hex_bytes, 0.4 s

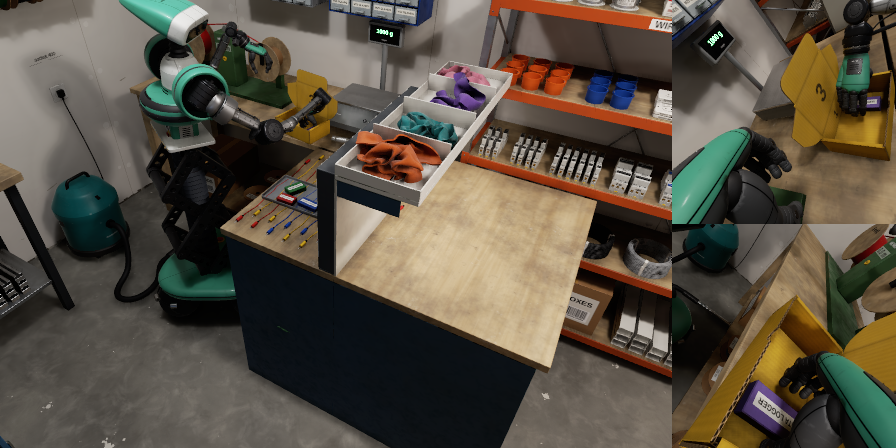R -116 1090 2054, 13 98 13, -76 1 65, 62, tips 15 8 125, 22 84 126, 4 85 125, -12 85 121, -27 88 109. L -343 882 2232, 7 100 1, -99 7 -12, 35, tips 15 -22 124, 21 -71 126, 4 -72 125, -12 -72 121, -27 -74 109. Base. Camera 1982, 1 63 78, 100 -1 0

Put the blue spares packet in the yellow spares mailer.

84F72A4E181A7FC87E5AF800800800800800800800800800800800800800800800800800800800800800A31800800800800800800800800800800800800800800800800800800
